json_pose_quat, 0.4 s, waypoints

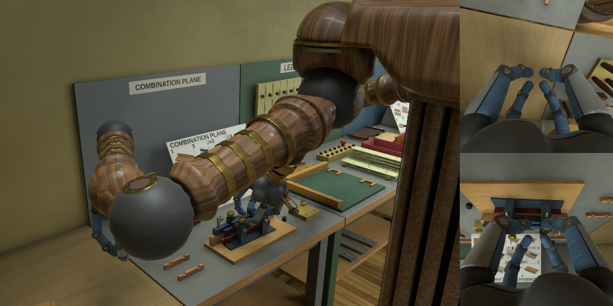R 443 143 120, 50 7 -87, 52 78 36, 34, tips 0 -27 179, 28 0 179, 0 27 179, -27 0 179. L 398 571 171, 0 0 -100, -47 -88 0, 25, tips 0 22 179, 23 0 179, 0 -23 179, -22 0 179. Base. Camera -451 874 728, 76 -55 -33, -58 -81 1
{"right": {"position": [0.443, 0.143, 0.120], "rotation": [0.232, 0.311, 0.914, 0.116], "gripper": 0.034, "thumb": [0.000, -0.027, 0.179], "index": [0.028, 0.000, 0.179], "middle": [0.000, 0.027, 0.179], "ring": [-0.027, 0.000, 0.179]}, "left": {"position": [0.398, 0.571, 0.171], "rotation": [0.000, -0.970, 0.243, 0.000], "gripper": 0.025, "thumb": [0.000, 0.022, 0.179], "index": [0.023, 0.000, 0.179], "middle": [0.000, -0.023, 0.179], "ring": [-0.022, 0.000, 0.179]}, "base": [0.000, 0.000, 0.000]}

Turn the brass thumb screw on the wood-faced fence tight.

{"right": {"position": [0.463, 0.160, 0.120], "rotation": [0.231, 0.312, 0.915, 0.112], "middle": [0.000, 0.026, 0.179]}, "left": {"position": [0.398, 0.573, 0.170], "rotation": [-0.001, -0.970, 0.242, 0.000], "middle": [0.000, -0.022, 0.179]}}
